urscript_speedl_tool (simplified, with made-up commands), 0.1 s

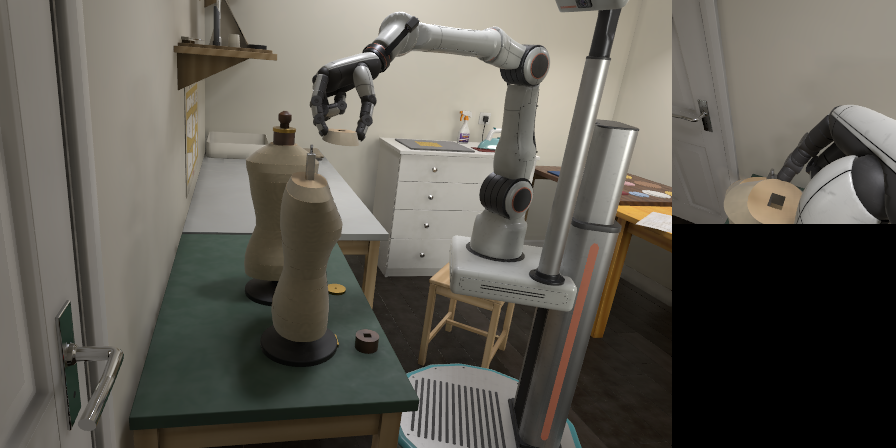R 19 137 999, 4 84 -55, -98 -8 -20, 34, tips 24 27 176, 23 101 178, 9 64 89, -15 61 80, -32 60 72. Base. Camera 608, 3 32 95, 100 -8 0

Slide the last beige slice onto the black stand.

speedl(in_tool([0.071, 0.149, 0.025, 0.03, -0.13, 0.08]), a=5)
rq_move(219)
set_thumb([0.000, 0.000, 0.000])
set_index([0.000, 0.000, 0.000])
set_middle([0.000, 0.000, 0.000])
set_ring([0.000, 0.000, 0.000])
set_little([0.000, 0.000, 0.000])
set_base([0.000, 0.000, 0.00])
